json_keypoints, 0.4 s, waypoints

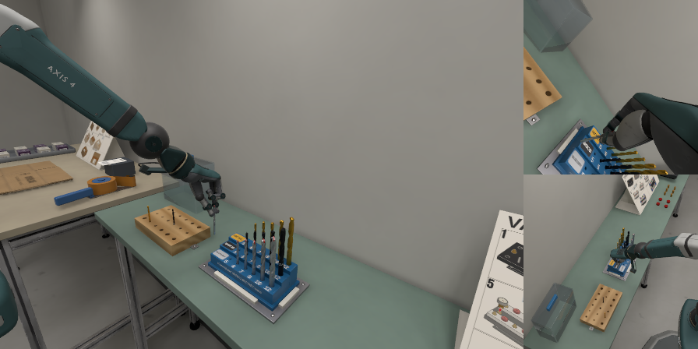R 495 -249 155, 1 -27 -96, 97 -22 7, 0, tips 15 39 125, 16 54 126, 7 44 67. Base. Camera 15 -613 460, 85 40 -33, 43 -90 2
{"arm": {"points": [493.4, -217.0, 270.5, 485.3, -246.8, 154.1, 504.8, -251.2, 155.6], "thumb": [14.8, 39.1, 124.9], "index": [16.1, 54.3, 126.4], "middle": [6.7, 43.8, 67.2]}, "base": [0.0, 0.0, 0.000]}

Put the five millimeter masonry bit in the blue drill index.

{"arm": {"points": [471.0, -277.8, 248.1, 459.1, -306.8, 131.8, 477.9, -313.5, 133.3], "thumb": [15.8, 46.9, 122.5], "index": [17.2, 47.0, 123.8], "middle": [6.7, 43.8, 67.8]}, "base": [0.2, 0.0, 0.000]}
